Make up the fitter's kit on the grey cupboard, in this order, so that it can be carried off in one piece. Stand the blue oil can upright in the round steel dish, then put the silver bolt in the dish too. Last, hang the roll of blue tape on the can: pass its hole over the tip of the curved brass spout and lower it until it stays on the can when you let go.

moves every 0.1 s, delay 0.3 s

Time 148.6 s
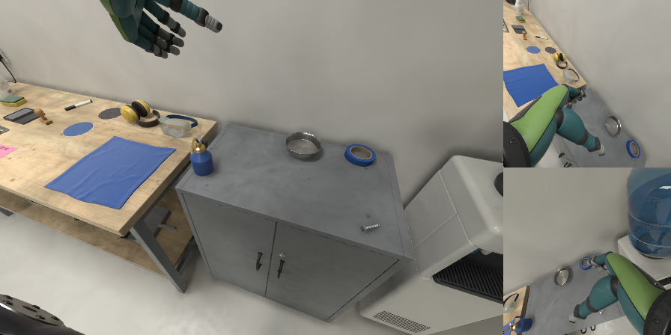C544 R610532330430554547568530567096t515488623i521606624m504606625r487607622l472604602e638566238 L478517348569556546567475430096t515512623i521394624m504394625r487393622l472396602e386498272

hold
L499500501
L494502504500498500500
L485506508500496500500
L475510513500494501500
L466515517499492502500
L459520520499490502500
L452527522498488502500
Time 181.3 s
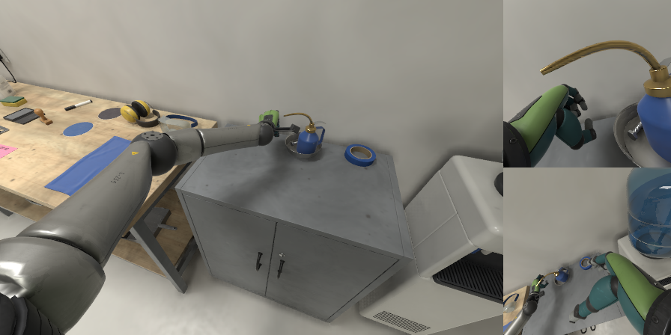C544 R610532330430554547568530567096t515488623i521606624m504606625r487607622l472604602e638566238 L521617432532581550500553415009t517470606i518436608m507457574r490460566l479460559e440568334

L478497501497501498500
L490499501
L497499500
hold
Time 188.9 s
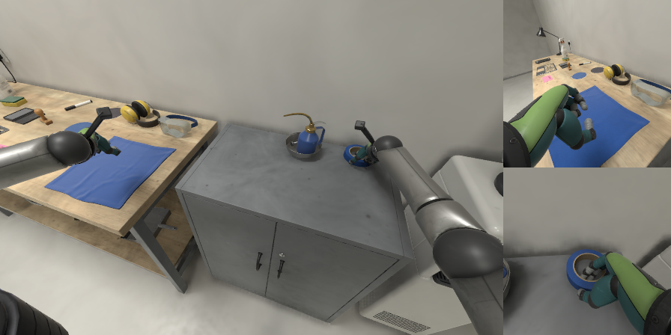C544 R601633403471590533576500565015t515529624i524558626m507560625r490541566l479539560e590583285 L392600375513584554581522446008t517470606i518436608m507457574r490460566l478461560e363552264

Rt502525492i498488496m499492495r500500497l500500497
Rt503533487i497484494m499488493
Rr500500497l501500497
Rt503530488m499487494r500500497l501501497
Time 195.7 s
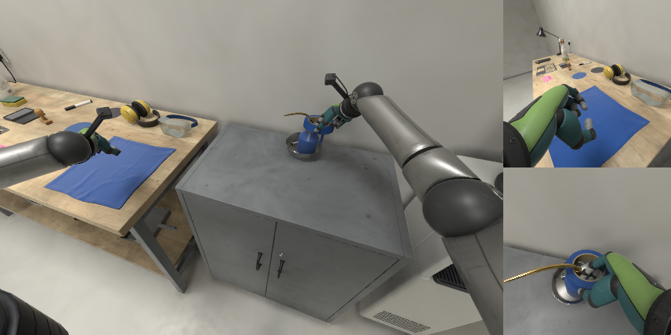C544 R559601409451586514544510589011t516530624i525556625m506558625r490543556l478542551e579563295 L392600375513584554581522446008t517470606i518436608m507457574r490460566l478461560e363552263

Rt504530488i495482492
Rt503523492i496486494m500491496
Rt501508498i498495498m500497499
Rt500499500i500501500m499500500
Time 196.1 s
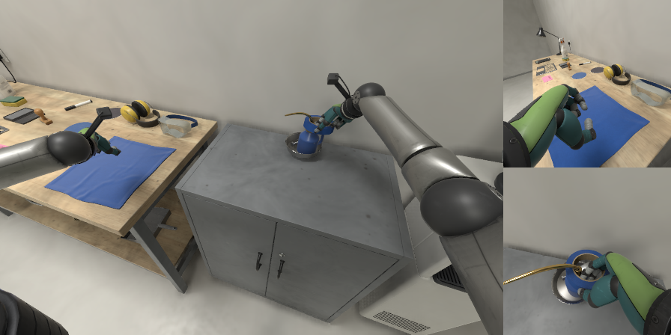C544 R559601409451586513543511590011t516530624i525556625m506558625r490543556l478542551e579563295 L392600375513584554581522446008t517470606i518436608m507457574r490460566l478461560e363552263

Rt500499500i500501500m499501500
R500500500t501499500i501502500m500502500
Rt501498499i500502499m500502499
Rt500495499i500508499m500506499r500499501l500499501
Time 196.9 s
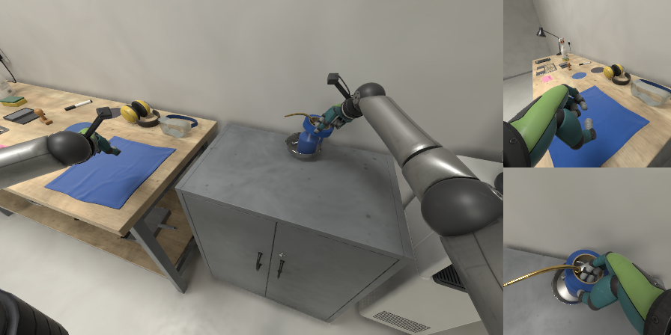C544 R560601409451586514543510589026t516524624i525565624m506566625r490542557l478541552e579563295 L392600375513584554581522446008t517470606i518436608m507457574r490460566l478461560e363552263

R499489499t500502500r500499504l500500502
R498477497r500500502
R498468492r500500502l500500502e517488496
R499466485
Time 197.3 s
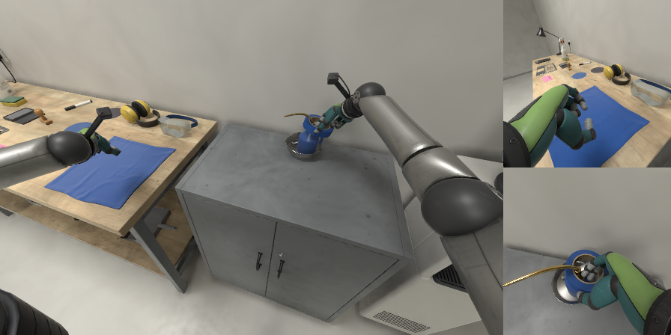C544 R559599408451586514543510589029t515524625i524568625m506569625r490540564l479540556e579562294 L392600375513584554581522446008t517470606i518436608m507457574r490460566l478461560e363552263

R510474473l500500502
R523483462
R532491457499500501500
R533495459l501500501
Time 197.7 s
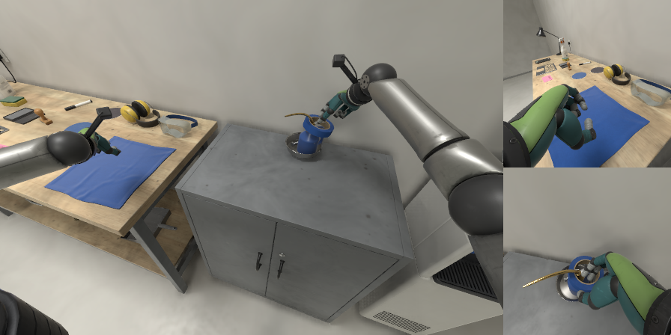C544 R560586402452586514544510589029t515525625i524568625m506569625r490540566l478540558e591560290 L392600375513583554581522446008t517470606i518436608m507457574r490460566l478461560e363552263

R528498466e536505471
R520498476
R511499487
R504500495
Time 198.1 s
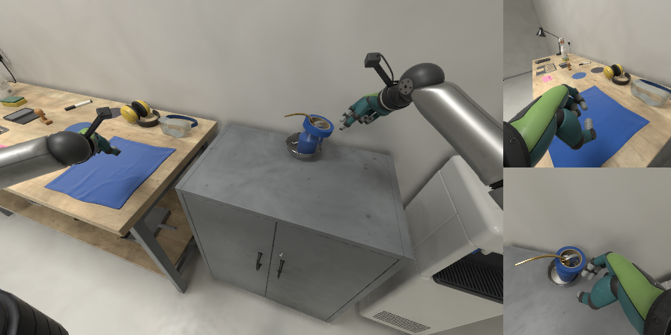C544 R574583385451586514544510589028t515525625i524568625m506569625r490540566l479539559e611563277 L392600375513583554581522446008t517470606i518436608m507457574r490460566l478461560e363552263

R502500499
hold
R500500500
hold
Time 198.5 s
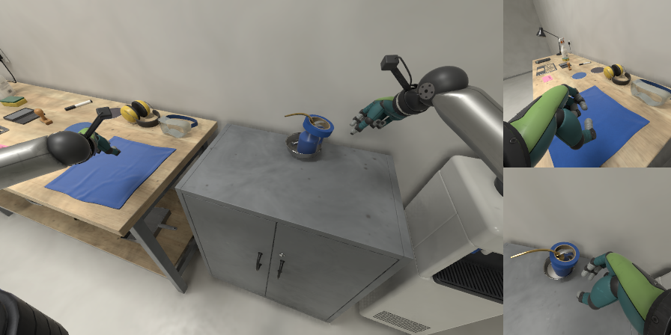C544 R577582381451586514544511589028t515525625i524568625m506569625r490540566l479539560e615564274 L392600375513584554581522446008t517470606i518436608m507457574r490460566l478461560e363552263

hold
hold
hold
hold
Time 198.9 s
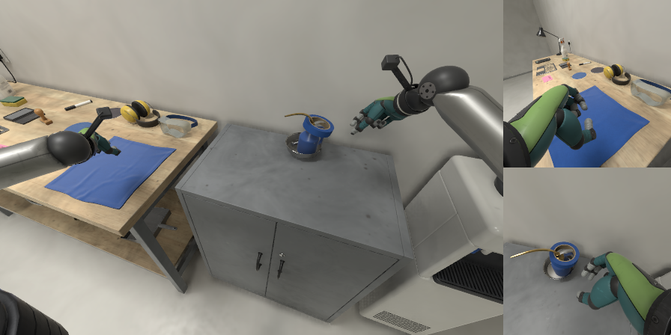C544 R577582381451586513544511589028t515525625i524568625m506569625r490540566l479539560e615564274 L392600375513584554581522446008t517470606i518436608m507457574r490460566l478461560e363552263

hold
hold
hold
hold
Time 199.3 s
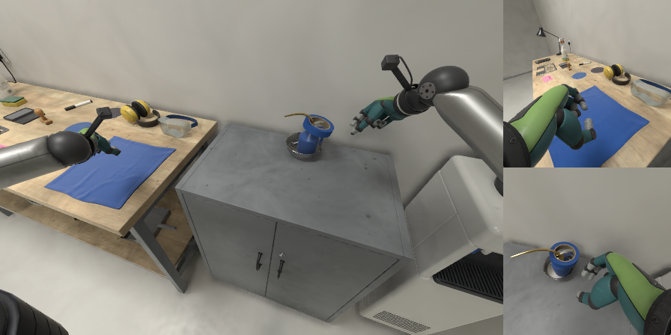C544 R577582381451586513544511589028t515525625i524568625m506569625r490540566l479539560e615564274 L392600375513584554581522446008t517470606i518436608m507457574r490460566l478461560e363552263

done
